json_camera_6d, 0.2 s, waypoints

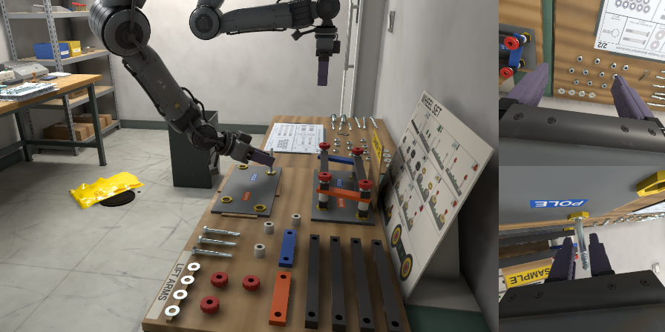R 52 -20 1130, 85 30 44, -33 -35 88, 24. L 229 -273 1227, 1 92 38, 19 -38 91, 94. Base. Camera 1267, -1 -92 -38
{"right": {"position": [0.052, -0.020, 1.130], "rotation": [-0.418, 0.886, 0.202, -0.328, -0.355, 0.876], "gripper": 0.024}, "left": {"position": [0.229, -0.273, 1.227], "rotation": [-0.983, -0.062, 0.175, 0.185, -0.376, 0.908], "gripper": 0.094}, "base": [0.000, 0.000, 0.000]}

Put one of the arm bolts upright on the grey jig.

{"right": {"position": [0.052, -0.020, 1.130], "rotation": [-0.418, 0.886, 0.202, -0.327, -0.355, 0.876], "gripper": 0.028}, "left": {"position": [0.229, -0.273, 1.227], "rotation": [-0.983, -0.062, 0.175, 0.185, -0.376, 0.908], "gripper": 0.094}, "base": [0.000, 0.000, 0.000]}
